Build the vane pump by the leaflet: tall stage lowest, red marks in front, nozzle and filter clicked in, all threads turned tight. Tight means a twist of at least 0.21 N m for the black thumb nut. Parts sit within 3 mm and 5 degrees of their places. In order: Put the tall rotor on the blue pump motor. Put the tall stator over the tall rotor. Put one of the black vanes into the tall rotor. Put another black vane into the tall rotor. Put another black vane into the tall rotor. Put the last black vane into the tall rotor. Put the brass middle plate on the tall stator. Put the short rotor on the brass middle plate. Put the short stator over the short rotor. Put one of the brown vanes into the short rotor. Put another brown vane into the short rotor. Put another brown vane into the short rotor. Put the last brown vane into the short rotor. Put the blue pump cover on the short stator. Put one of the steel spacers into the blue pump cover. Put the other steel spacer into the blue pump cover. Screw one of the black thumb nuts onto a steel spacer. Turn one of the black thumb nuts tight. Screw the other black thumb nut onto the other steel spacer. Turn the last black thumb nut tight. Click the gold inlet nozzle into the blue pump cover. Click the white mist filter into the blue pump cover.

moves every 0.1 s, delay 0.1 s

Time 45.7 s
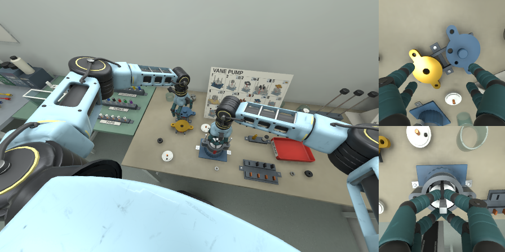C556 R533631321501600500598499482000t518493630i519509631m481504630r481494630e591557276 L491636370500600500564500577088t519552631i519448631m481447631r481553631e434552328 E521557

R500509498
R500506498
hold
hold
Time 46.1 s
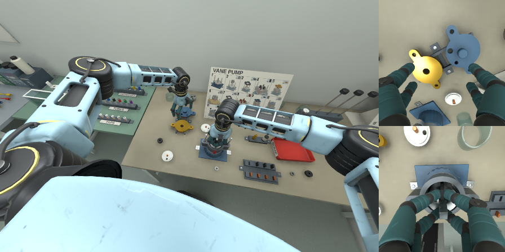C556 R533634321501600500598499482000t518493630i519509630m481504630r481494630e591559276 L491636370500600500563500577088t519552631i519448631m481447631r481553631e434552328 E521557

hold
R500500499
hold
hold
Rt500507497i500488494m500489494r500511494
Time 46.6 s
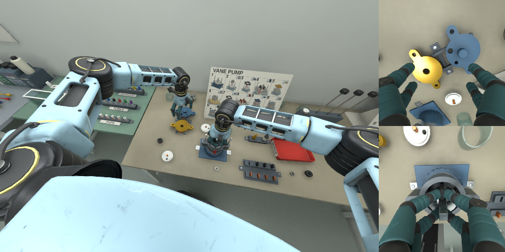C556 R533634321501600500598499482000t518493630i519509630m481504630r481494630e591559276 L491636370500600500563500577088t519552631i519448631m481447631r481553631e434552328 E521557

Rt501500500i500499500m500499500r500499500
Rt500498500i500502500m500502500r500498500
Rt500496500i500504500m500504500r500496500
Rt500493500i500506500m500509500r500494500
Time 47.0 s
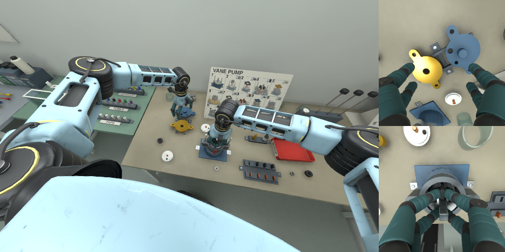C556 R533634321501600500598499482003t519491631i519511631m481505631r481492631e591559276 L491636370500600500563500577088t519552631i519448631m481447631r481553631e434552328 E521557

Rt500493500i500507500r500494500
Rt500496500i500503500m500507500
Rr500497500
Ri500499500m500502500
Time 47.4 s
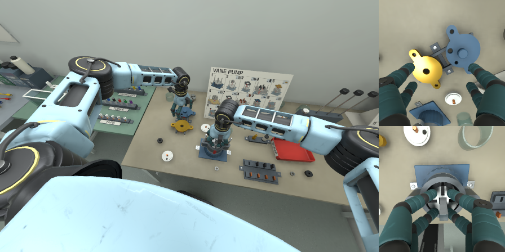C556 R533634321501600500598499482016t519484631i519517631m481513631r481486631e591559276 L491636370500600500563500577088t519552631i519448631m481447631r481553631e434552328 E521557

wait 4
R501500498
hold
hold
hold
R501491499
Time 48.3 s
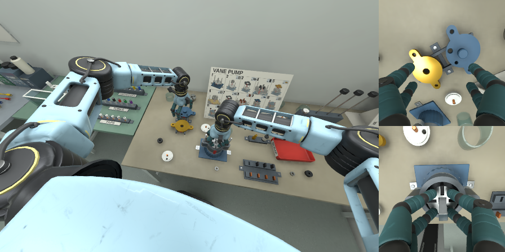C556 R533634321501600500598499482015t519484631i519516631m481515631r481485631e591559276 L491636370500600500563500577088t519552631i519448631m481447631r481553631e434552328 E521557

R501481499
R501471499
R502464498
R506456496
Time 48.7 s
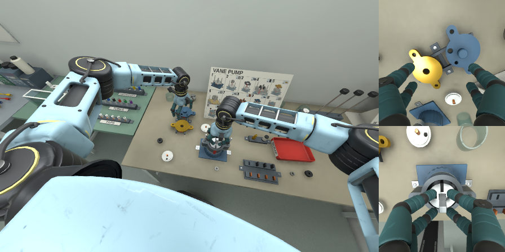C556 R533629321501600500598499482015t519484631i519516631m481515631r481485631e592557275 L491636370500600500563500577088t519552631i519448631m481447631r481553631e434552328 E521557

R513450492500499500500
R527453485
R542462478
R554478472
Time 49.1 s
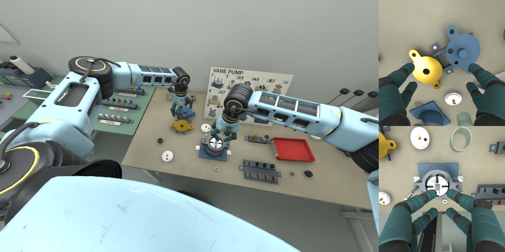C556 R537615318501600501598499483015t519484631i519516631m481515631r481485631e596550273 L491636370500600500563500577088t519552631i519448631m481447631r481553631e434552328 E521557

R561492470 L501499498
R563509468
R561522469e537505451
R556535471499499500500e530510454
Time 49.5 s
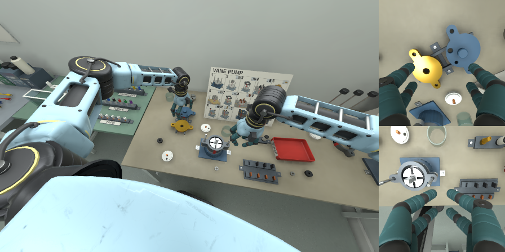C556 R555613310501600501598500483015t519484631i519516631m481515631r481485631e610548261 L491636370500600500563500577088t519552631i519448631m481447631r481553631e433552328 E521557

R551544473e524512458
R547550475e518515463
R545553476e514515467
R543555478
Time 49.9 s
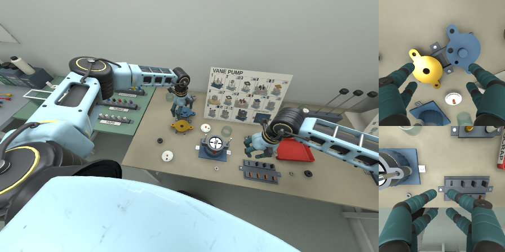C556 R570626303500600500599500483015t519484631i519516631m481515631r481485631e618551248 L491637370500600500563500577088t519552631i519448631m481447631r481553631e433552328 E521557

R540555479
R534552482
R526547485
R516538490
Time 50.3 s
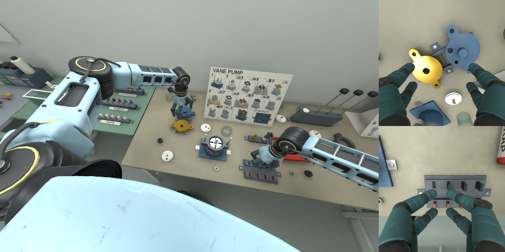C556 R582642297500600500599500484015t519484631i519516631m481515631r481485631e621556239 L491636371500600500563500577088t519552631i519448631m481447631r481553631e433552328 E521557

R508529494501499500500
R503518497
hold
hold
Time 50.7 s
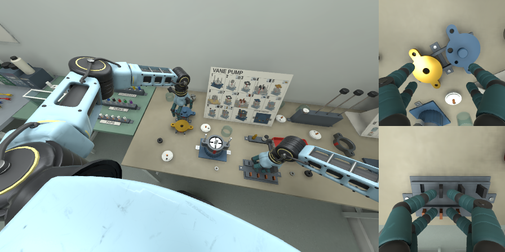C556 R585651295500600500599500484015t519484631i519516631m481515631r481485631e621559238 L491636371500600500563500577088t519552631i519448631m481447631r481553631e433552328 E521557

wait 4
R499499500
hold
hold
hold
Rt500504500i500496500m500496500r500504500
hold
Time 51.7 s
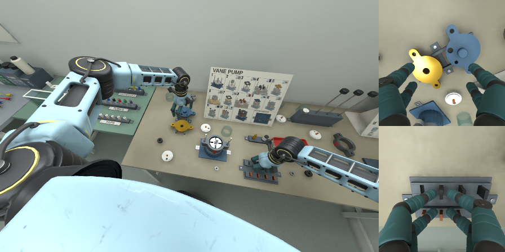C556 R585652295500600500599500484015t519484631i519516631m481515631r481485631e621560238 L491636371500600500563500577088t519552631i519448631m481447631r481553631e433552328 E521557

Rt500504500i500496500m500496500r500504500
Rt500504500i500496500m500496500r500504500
Rt500504500i500496500m500496500r500504500
Rt500504500i500496500m500496500r500504500
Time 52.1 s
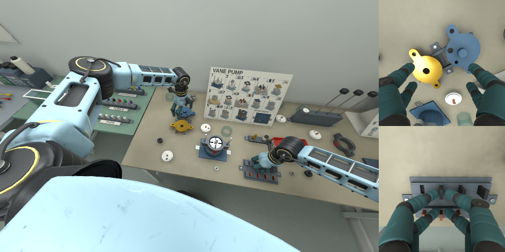C556 R585652295500600500599500484007t519489631i519512631m481511631r481489631e621560238 L491636371500600500563500577088t519552631i519448631m481447631r481553631e433552328 E521557

Rt500500501i500501500m500496500r500504500
Rt500499500i500501500m500496500r500504500
Rt500503499i500495498m500497499r500503499
Rt500510496i500485494m500488494r500512494
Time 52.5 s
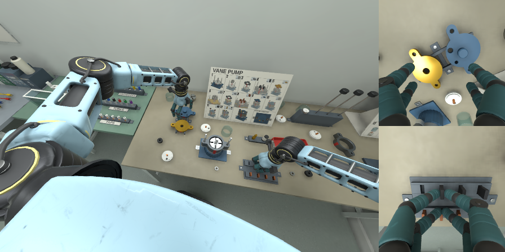C556 R585652295500600500599500484005t519490631i519511631m481507631r481493631e621560238 L491636371500600500563500577088t519552631i519448631m481447631r481553631e433552328 E521557

Rt500515492i500477488m500480488r500520488
Rt500516492i500476487m500478487r500522487
R499499499
R499496499
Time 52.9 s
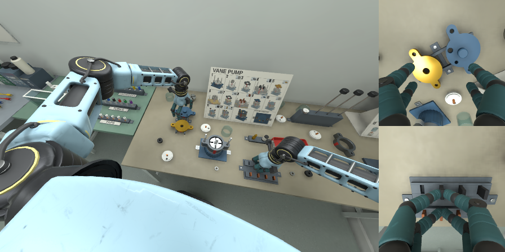C556 R585652295500600500599500484000t519493630i519509631m481505630r481495630e621560238 L491636371500600500563500577088t519552631i519448631m481447631r481553631e433552328 E521557

R499491499
R500486500
R499482500
R493475502
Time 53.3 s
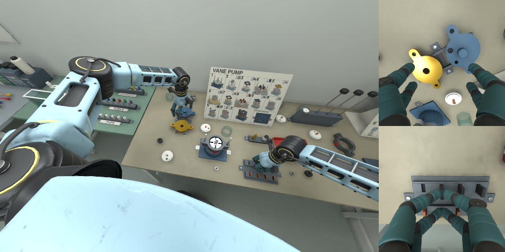C556 R585649295500600501599500484000t519493630i519509631m481505630r481495630e621559237 L491636371500600500563500577088t519552631i519448631m481447631r481553631e433552328 E521557

R485468503
R472460507
R461455511
R453452513e490486531
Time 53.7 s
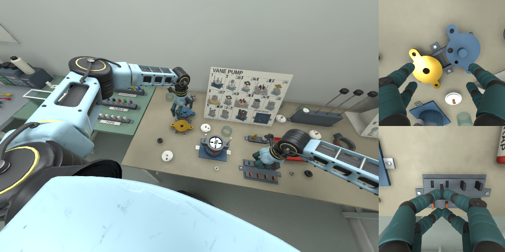C556 R580640297500600501599500484000t519493630i519509631m481505630r481495630e621556237 L491636371500600500563500577088t519552631i519448631m481447631r481553631e433552328 E521557

R448452515
R447452515499501500500
R445452515
R445453515
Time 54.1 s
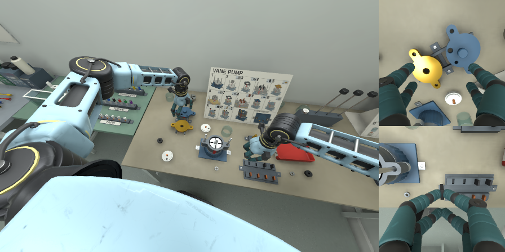C556 R565626302500600500599500484000t519493630i519509631m481505630r481495630e618553247 L491636371500600500563500577088t519552631i519448631m481447631r481553631e434552328 E521557

R443455515
R441461516
R439472516
R444495515
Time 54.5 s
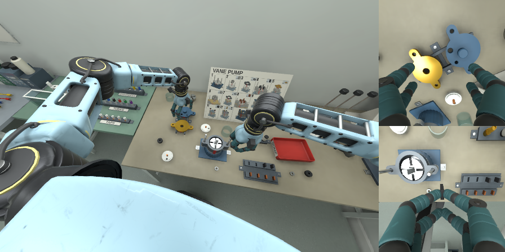C556 R548612307501600500599499483000t519493630i519509631m481505630r481495630e610549260 L491636370500600500563500577088t519552631i519448631m481447631r481553631e434552328 E521557

R452518512
R468535508
R482541504
R493540501
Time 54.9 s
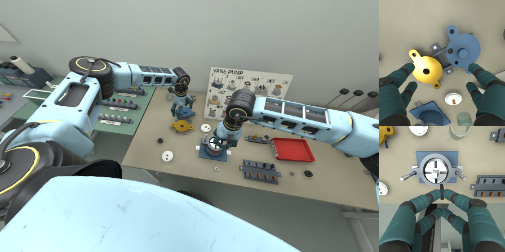C556 R535617311501600499599499483000t519493630i519509631m481505630r481495630e600550271 L491637370500600500563500577088t519552631i519448631m481447631r481553631e434552328 E521557

R499535499
R500524498
R501513498e499504500
Re499499501
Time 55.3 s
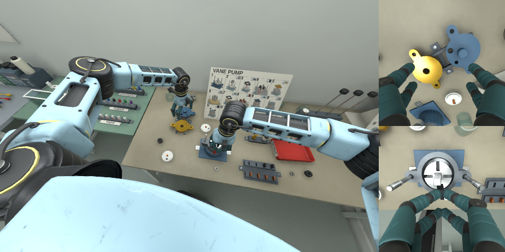C556 R533627311500600499599500483000t519493630i519509631m481505630r481495630e597556272 L491636370500600500564500577088t519552631i519448631m481447631r481553631e434552328 E521557

hold
hold
hold
R498500499500501499500
R495501499500501498500
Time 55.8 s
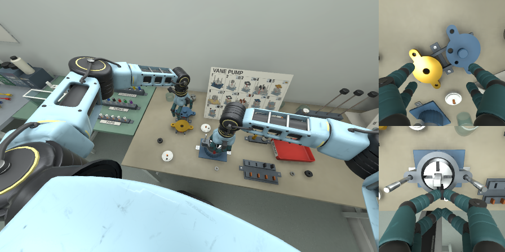C556 R533627311500600500599500483000t519493630i519509631m481505630r481495630e597555272 L491636370500600500563500577088t519552631i519448631m481447631r481553631e434552328 E521557

R493503500500502497500
R493505500500502497500
R496506500
R498507499
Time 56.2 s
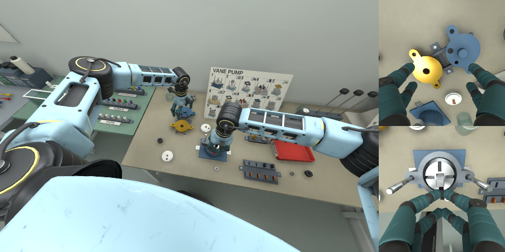C556 R532628311503600499598497482000t519493630i519509631m481505630r481495630e595555274 L491636370500600500563500577088t519552631i519448631m481447631r481553631e434552328 E521557

R500507499501500499500
R500508499
R500509499
R500510499
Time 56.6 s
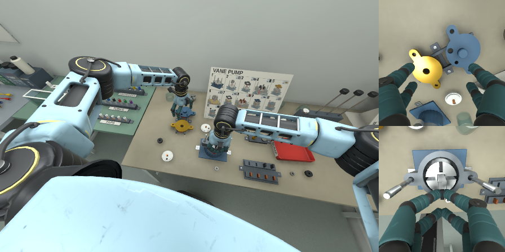C556 R531630311504600500598496481000t519493630i519509631m481505630r481495630e593556274 L491636370500600500563500577088t519552631i519448631m481447631r481553631e434552328 E521557

R500510499
R501508499
R501505499t500514493i500476486
hold
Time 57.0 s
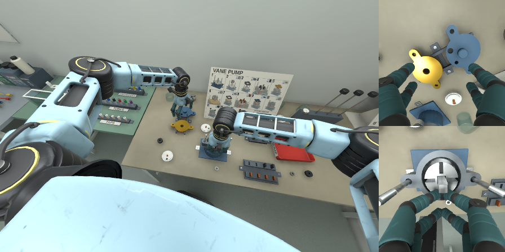C556 R531633311504600500598496481000t519493630i519509631m481505630r481495630e593558275 L491636370500600500563500577088t519552631i519448631m481447631r481553631e434552328 E521557

R500501499
hold
hold
hold
hold
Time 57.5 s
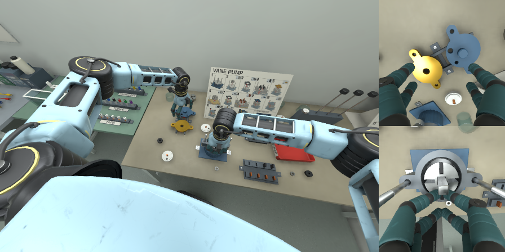C556 R531634311504600500598496481000t519493630i519509630m481505630r481495630e593558275 L491636370500600500563500577088t519552631i519448631m481447631r481553631e434552328 E521557

hold
hold
R501500498
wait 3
R501499499t500507497i500487494m500489495r500511495
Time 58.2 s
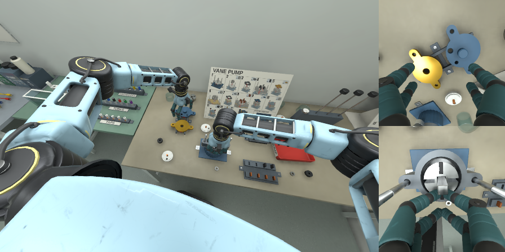C556 R531634311504600500598496482000t519493630i519509630m481505630r481495630e593558274 L491636370500600500563500577088t519552631i519448631m481447631r481553631e434552328 E521557

Rt500501500i500501500m500501500r500501500
Rt500498500i500502500m500502500r500498500
Rt500496500i500504500m500504500r500496500
Rt500494500i500505500m500506500r500493500
Rt500493500i500506500m500507500r500493500
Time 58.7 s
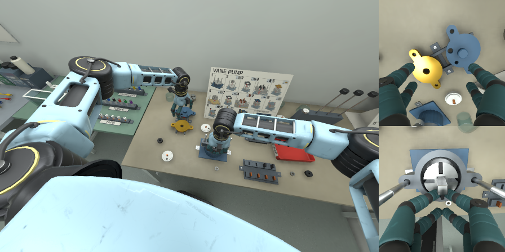C556 R531634311504600500598496482005t519490631i519511631m481508630r481492630e593558274 L491636370500600500563500577088t519552631i519448631m481447631r481553631e434552328 E521557

Rt500496500i500503500
Rr500496500
hold
hold
